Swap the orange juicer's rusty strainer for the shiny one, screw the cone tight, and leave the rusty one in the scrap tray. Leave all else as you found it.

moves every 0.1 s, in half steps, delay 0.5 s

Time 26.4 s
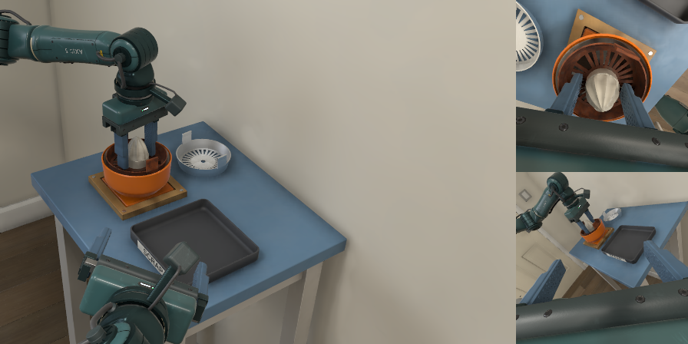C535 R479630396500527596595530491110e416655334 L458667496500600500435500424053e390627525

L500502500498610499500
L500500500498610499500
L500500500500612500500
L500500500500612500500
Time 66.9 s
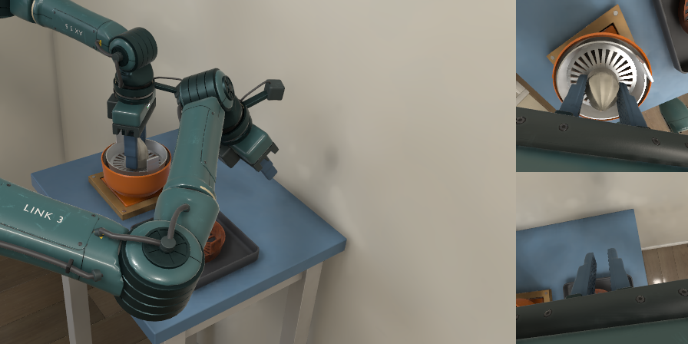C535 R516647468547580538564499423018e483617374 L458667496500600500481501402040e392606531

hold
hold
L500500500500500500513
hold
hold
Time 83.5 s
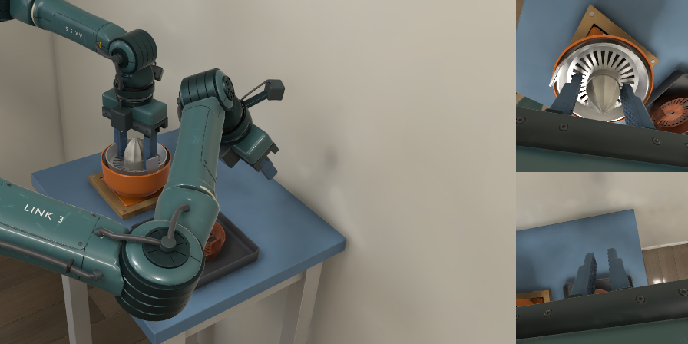C535 R516647468547580538564499423018e483617374 L458668496501600500591500457054e391607531

L500500500500390500500
L500500500500390500500
L500500500500390500500
L500500500500388500500
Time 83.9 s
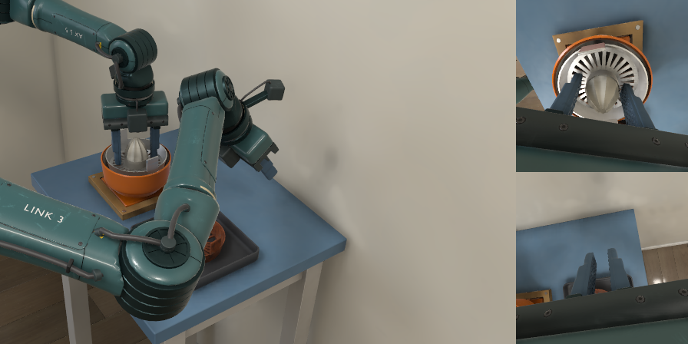C535 R516647468547580538564499423018e483617374 L458668496501600500593499538054e391609531

L500500500500388500500
L500500500500390500500
L500500500500390500500e501516496
L500500500500388500500
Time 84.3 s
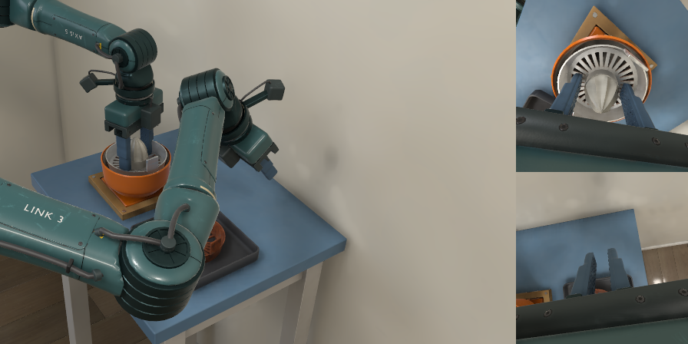C535 R516647468547580538564499423018e483617374 L458668496501600500526500596054e391611531

L501500498499390502500
L502500501500390500500
L500502500500388500500
L500500500500388500500
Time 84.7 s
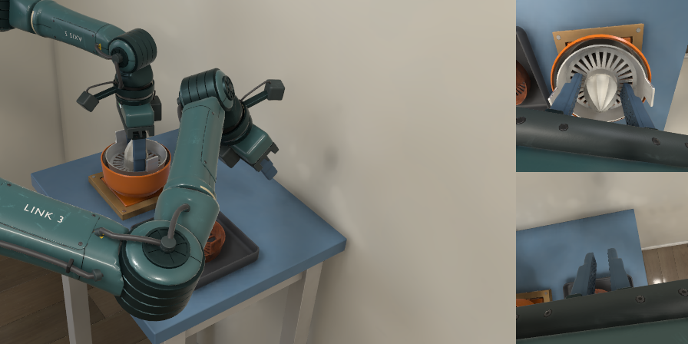C535 R516647468547580538564499423018e483617374 L458668496501600500456500590054e391612531

L500498500500390500500
L500500500499390502500
L500500500499392502500
L500500500500426500500
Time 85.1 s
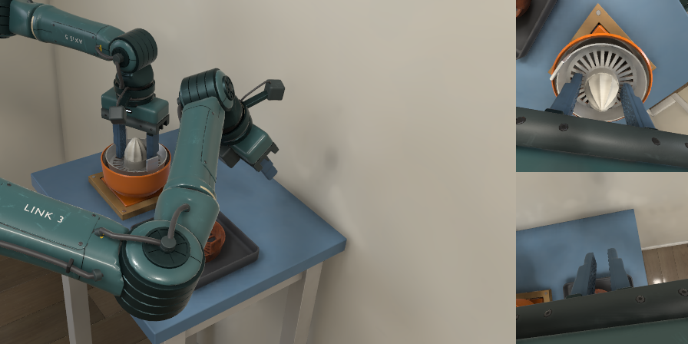C535 R516647468547580538564499423018e483617374 L458668496501600500404501529054e390615530

L500500500500470500500
hold
L500500500500500500460
L500500500500500500460
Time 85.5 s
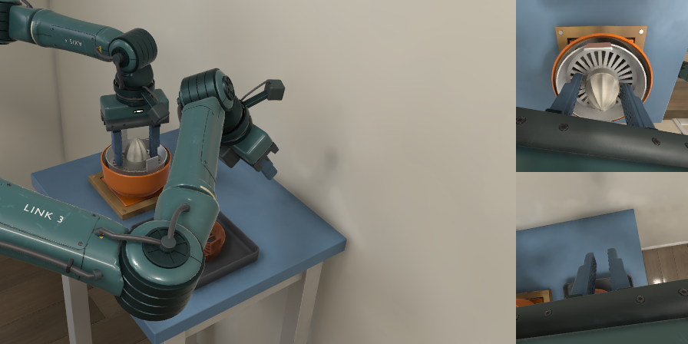C535 R516647468547580538564499423018e483617374 L458668496501600500414500450054e390618529

L500500500500500500460
L500500500500500500460
L502500501500500500490
L502500501500500500490
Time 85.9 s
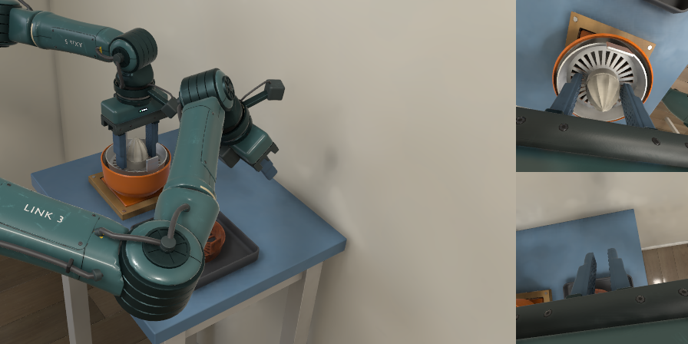C535 R516647468547580538564499423018e483617374 L458668496501600500428500431054e390620529

L502500501500504500490
L502500501500538500500
L500500500501580498500
L500500500501604498500
L500500500501612498500
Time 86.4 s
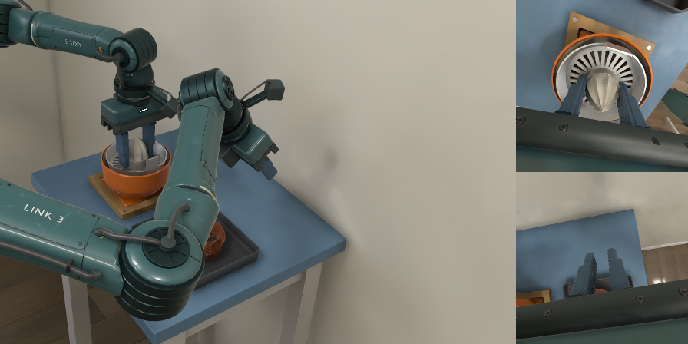C535 R516647468547580538564499423018e483617374 L458668496501600500428500431041e390620529

L500500500501612498500
L500500500501610498500
L500500500501612498500
L500500500500612497500
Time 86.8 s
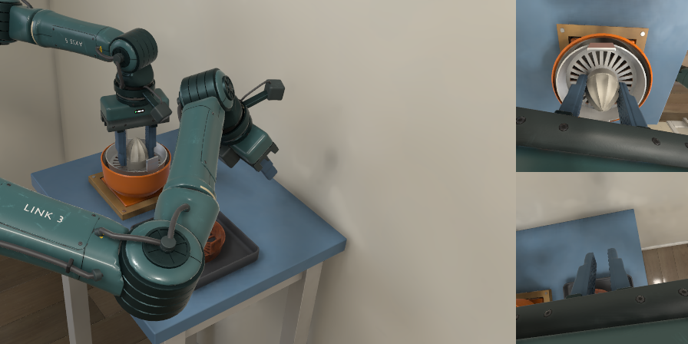C535 R516647468547580538564499423018e483617374 L458668496500600500404500473041e390618529

L499500502498612499500
L499502502498612499500
L497502500498610499500
L497502500498610499500
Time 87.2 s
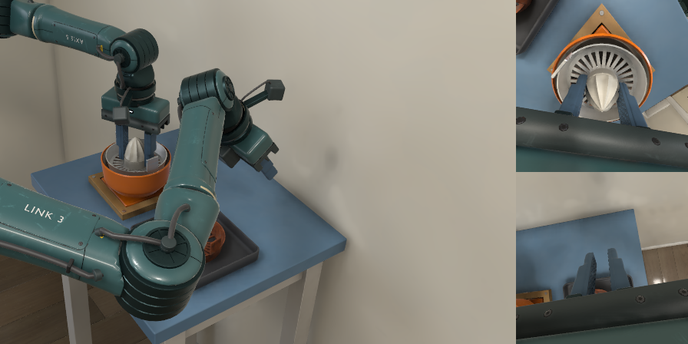C535 R516647468547580538564499423018e483617374 L458668496500600500410500543041e391615530

L497502500498612499500
L499502502498612499500
L499502502500610500500
L498502503500610500500
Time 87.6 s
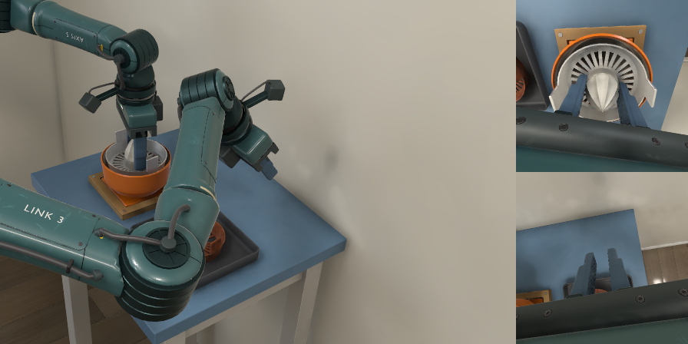C535 R516647468547580538564499423018e483617374 L458668496500600501471499596041e391613530

L498502503500612500500
L498502503500612500500
L498502503500612500500
L498502503500610500500
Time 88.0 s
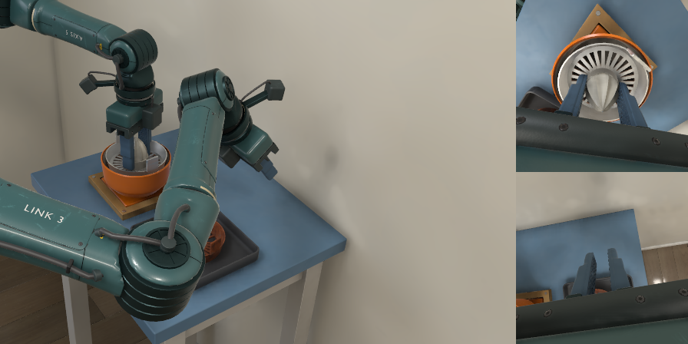C535 R516647468547580538564499423018e483617374 L458668496501600500559499581041e391610531

L498502503500610500500
L499502504500612500500
L499502504500612500500
L500502503500610500500
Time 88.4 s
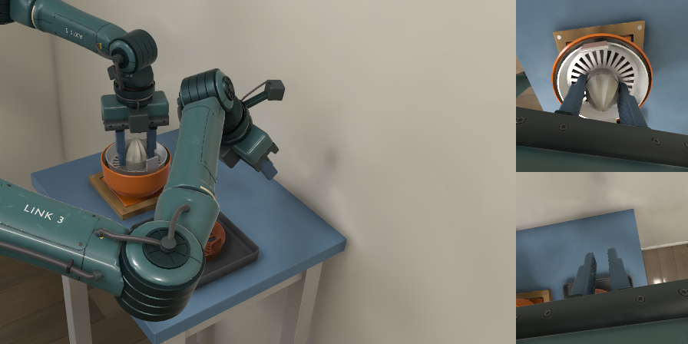C535 R516647468547580538564499423018e483617374 L458668496501600500599499512041e391608531

L500502503500610500500
L500502503500612500500
L500502503500612500500
L500502503500608500500
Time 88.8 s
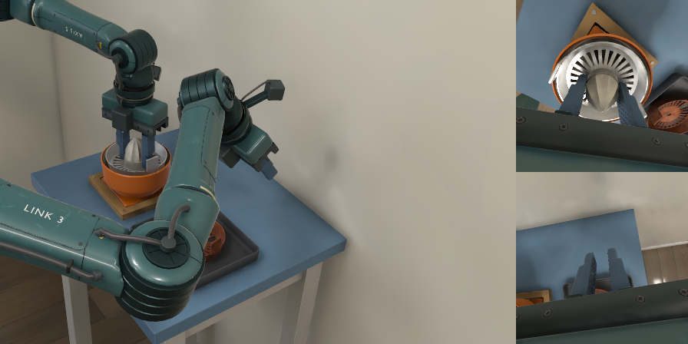C535 R516647468547580538564499423018e483617374 L458668496501600500582500443041e391607531

L500502503500574500500
L500502503500530500500
hold
hold
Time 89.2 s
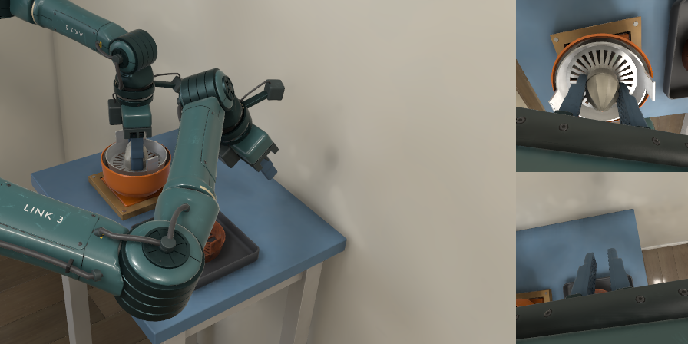C535 R516647468547580538564499423018e483617374 L458668496500600500515500401041e392606531

L499502502500500500513
hold
hold
L501500498
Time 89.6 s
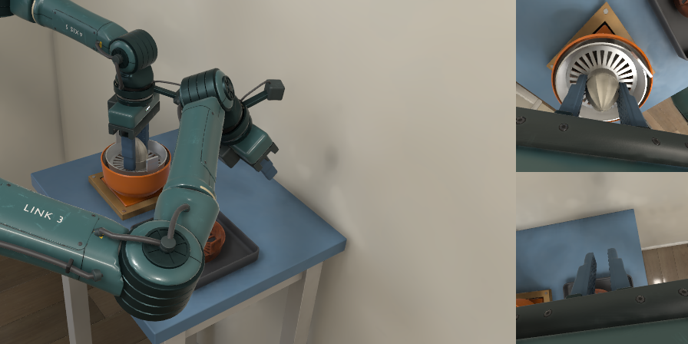C535 R516647468547580538564499423018e483617374 L458668496500600500471501404041e392605531

L501498498500484500500
L501498498500446500500
L500500500500414500500
L500500500500400500500
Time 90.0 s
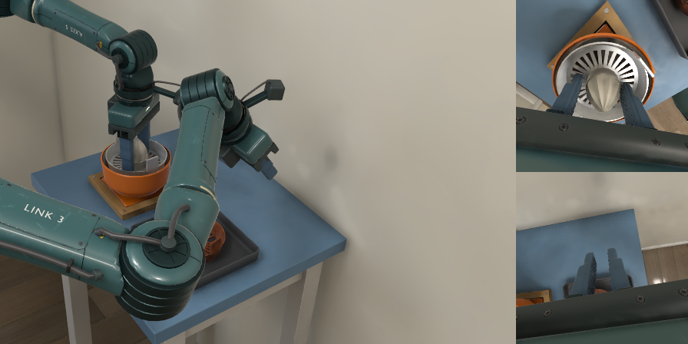C535 R516647468547580538564499423018e483617374 L458668497500600501471501404054e392605531

L500500500500398500500
L500500500500398500500
L500500500500400500500
L500500500500400500500
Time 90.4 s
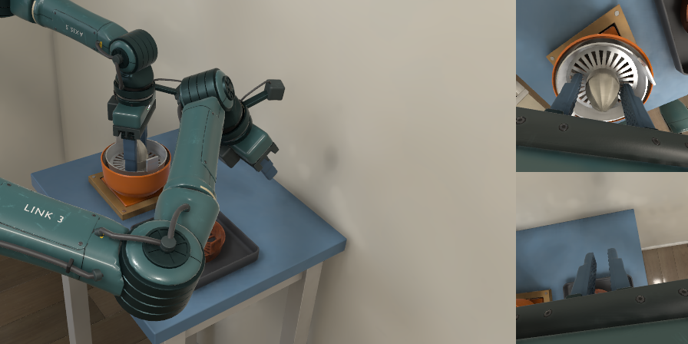C535 R516647468547580538564499423018e483617374 L458668496500600500497500400054e392606531

L500500500500398500500
L500500500500398500500
L500500500500400500500
L500500500500398500500
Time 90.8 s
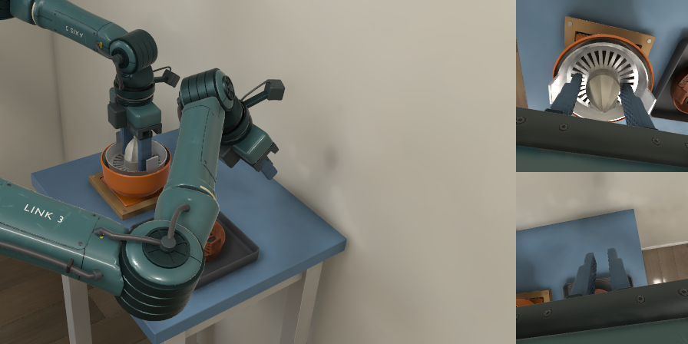C535 R516647468547580538564499423018e483617374 L458668496500600500573500431054e391607531

L500500500500398500500
L500500500500400500500
L500500500500400500500
L500500500500400500500
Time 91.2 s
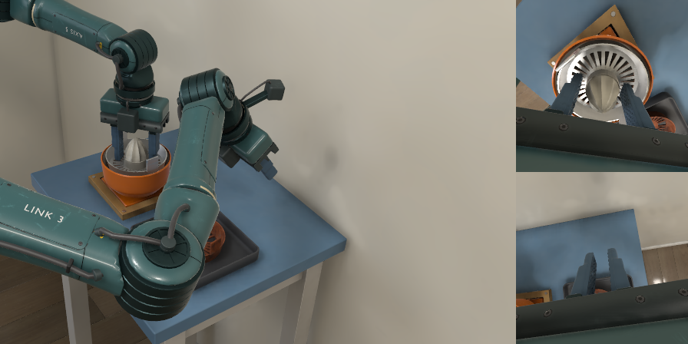C535 R516647468547580538564499423018e483617374 L458668496500600500599500490054e391608531

L500500500500414500500
L500500500500452500500
hold
hold
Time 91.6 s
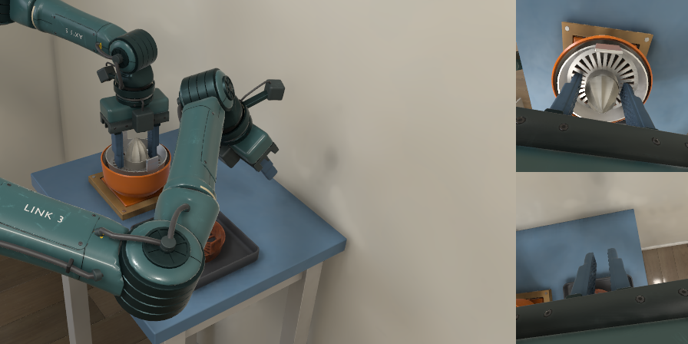C535 R516647468547580538564499423018e483617374 L458668496501600500580499561054e391609531

L500500500500500500460
L500500500500500500460
L500500500500500500460
L500500500500500500460
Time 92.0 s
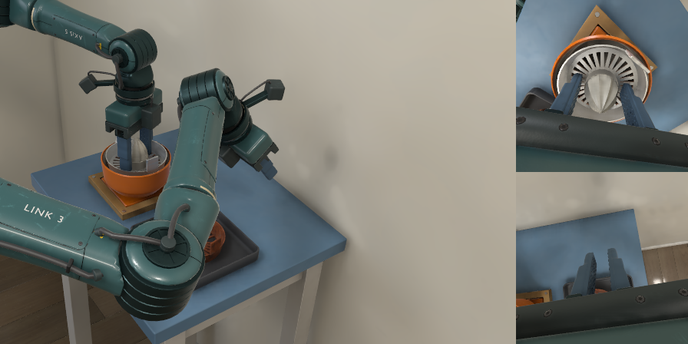C535 R516647468547580538564499423018e483617374 L458668496501600500541500591054e391610531

L502500501500500500490
L502500501500500500490
L502500501500516500490
L502502501500552500500
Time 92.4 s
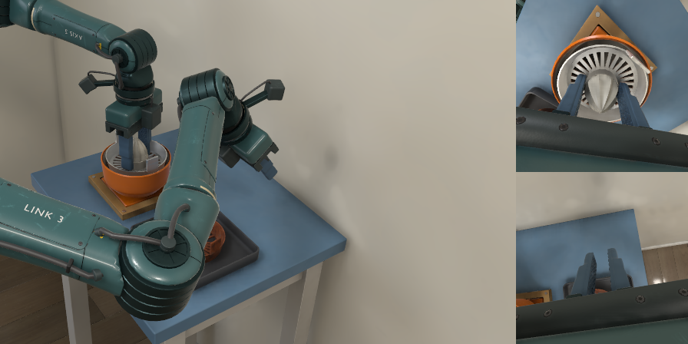C535 R516647468547580538564499423018e483617374 L458668496501600500541500591043e391610531

L500502500500584500500
L500502500500598500500
L500502500500600500500
L500502500500598500500
L500502500500598500500
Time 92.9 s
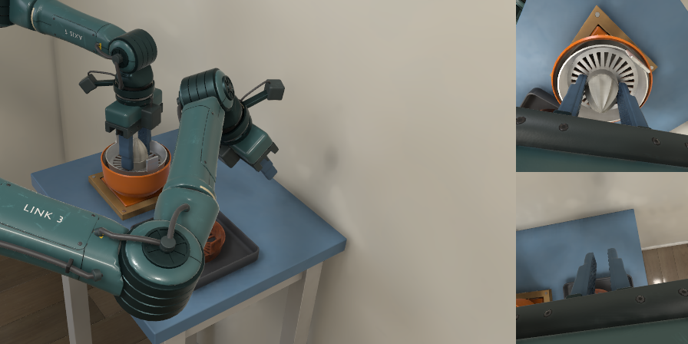C535 R516647468547580538564499423018e483617374 L458668496501600500545500589042e391610531

L500502500500598500500
L500502500500598500500
L498502499498598499500
L498502499498590499500
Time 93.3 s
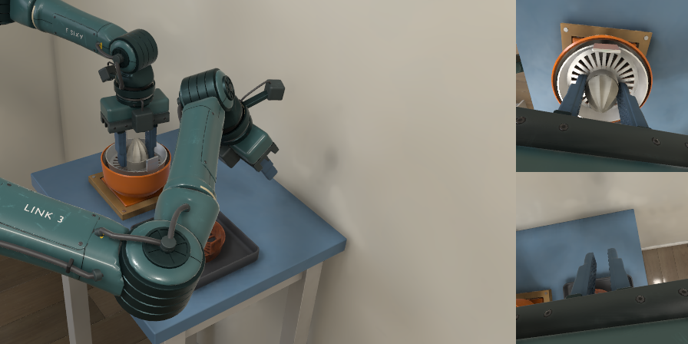C535 R516647468547580538564499423018e483617374 L458668496500600500591500542042e391609531

L497502500498570499500
L497502500498552499500
L497502500498546499500
L497502500498546499500
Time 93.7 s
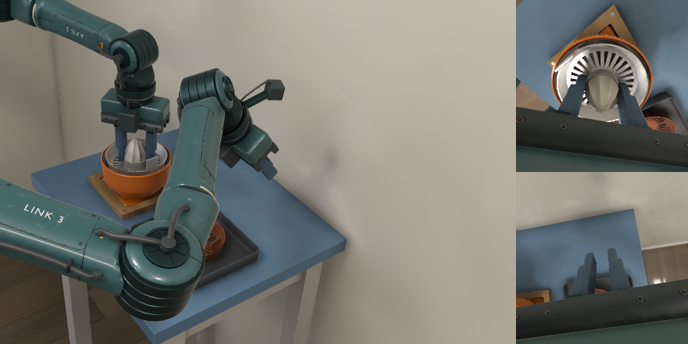C535 R516647468547580538564499423018e483617374 L458668496500600500596500471042e392607531

L497502500498544499500
L497502500498546499500
L497502500498546499500
L499502502500540500500
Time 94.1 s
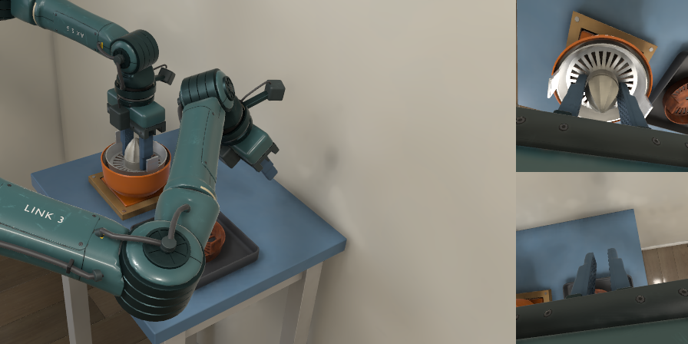C535 R516647468547580538564499423018e483617374 L458668496500600501568500426042e392607531

L499502502500526500500
hold
hold
L497502500499506502515
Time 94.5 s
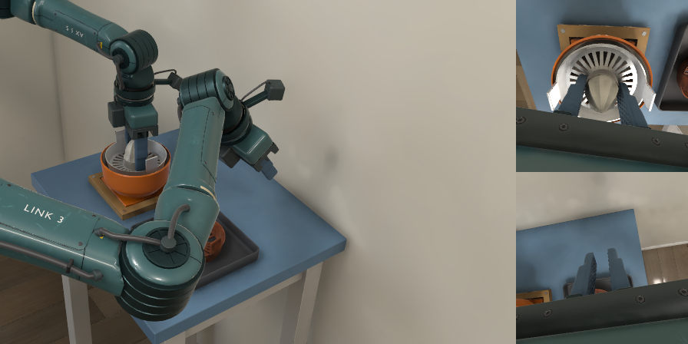C535 R516647468547580538564499423018e483617374 L458668496501600501541500409042e392606531

hold
hold
hold
L500496500
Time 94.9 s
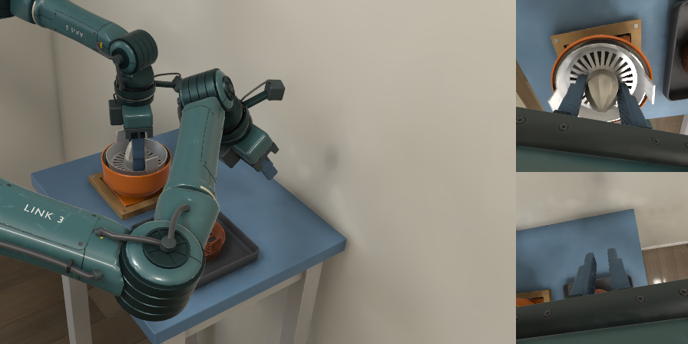C535 R516647468547580538564499423018e483617374 L459668496501600500526500403042e392606531

L500478500
L500454500
L500436500
L499426502501500498500
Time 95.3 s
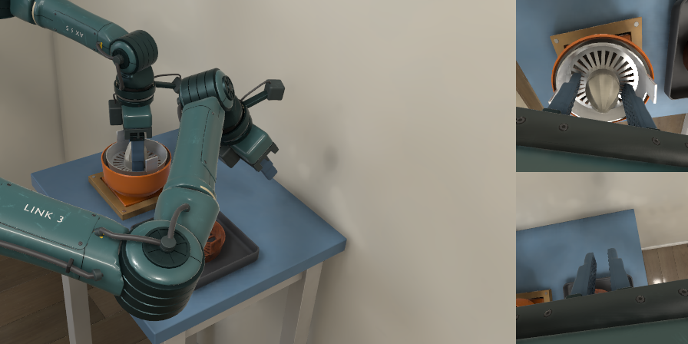C535 R516647468547580538564499423018e483617374 L458668497500600500524500403057e392606531

L494436498501500491500
L487452498504500481500
L484464498504500474500
L481468499504500471500
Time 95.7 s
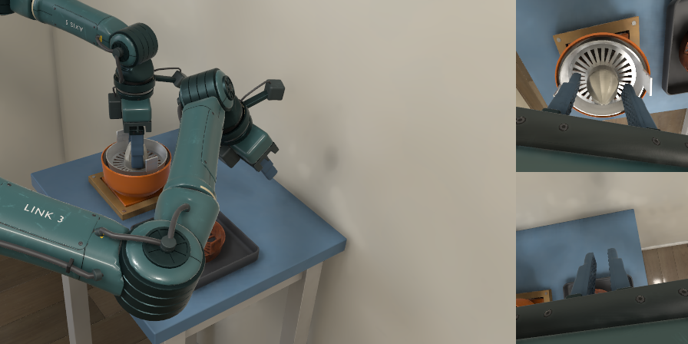C535 R516647468547580538564499423018e483617374 L458662496500600500523500403057e391602532

L480470498503500468500
L478470496503500468500
L481472496504500471500
L482474497504500474500
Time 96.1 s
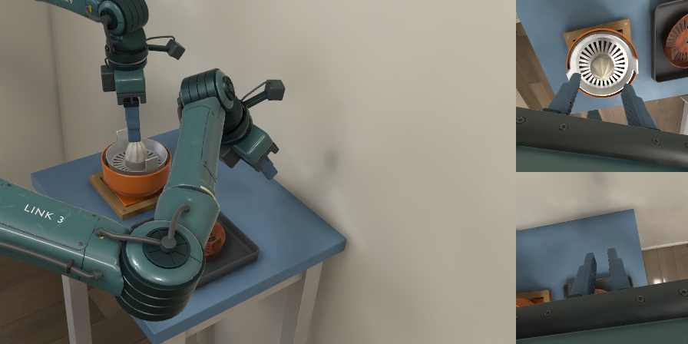C535 R516647468547580538564499423018e483617374 L457650496508600502523500403057e388597535

L487478498502500480500
L490484497502500484500
L494492498
L497498500500500497500
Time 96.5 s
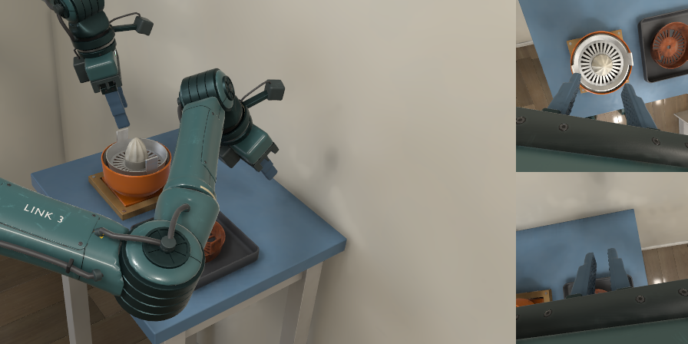C535 R516647468547580538564499423018e483617374 L452642496533594505523497403057e376595543

L500500500
hold
hold
hold
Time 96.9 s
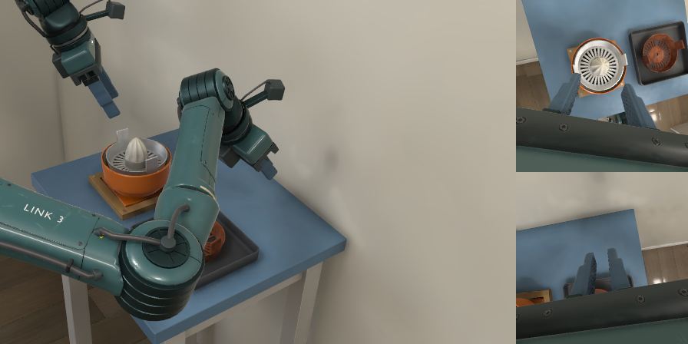C535 R516647468547580538564499423018e483617374 L449638495546589507522496403057e372594545

hold
hold
hold
hold
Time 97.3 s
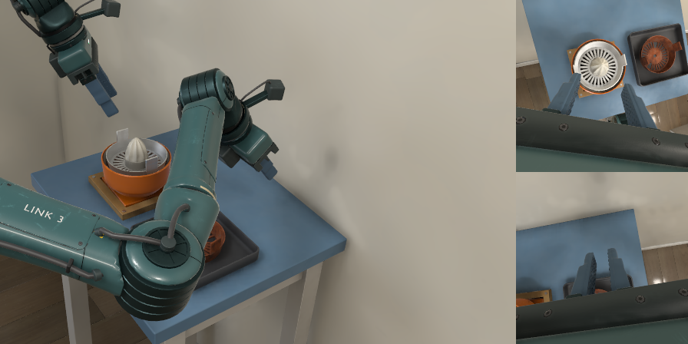C535 R516647468547580538564499423018e483617374 L449638495547588507522496403057e371594545

hold
hold
hold
hold
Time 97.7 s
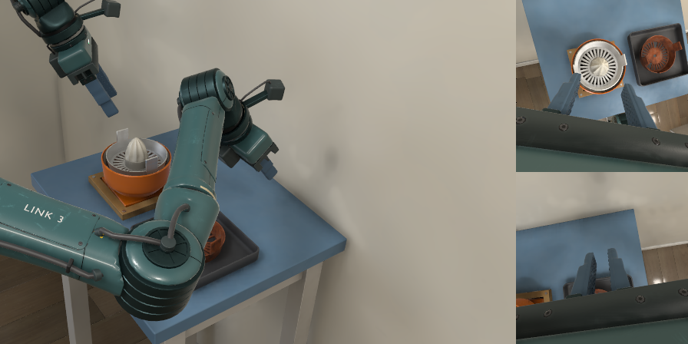C535 R516647468547580538564499423018e483617374 L449638495547588507522496403057e371594545

hold
hold
hold
hold
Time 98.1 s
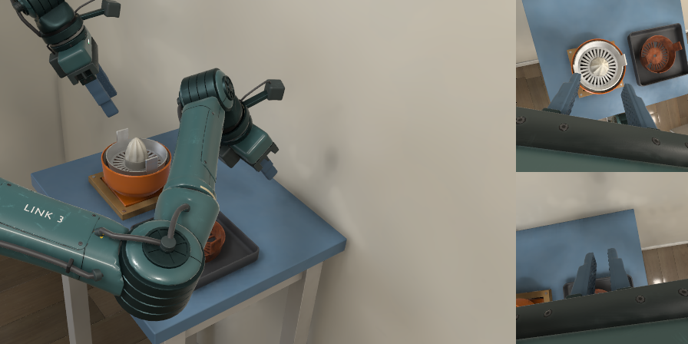C535 R516647468547580538564499423018e483617374 L449638495547588507522496403057e371594545

done
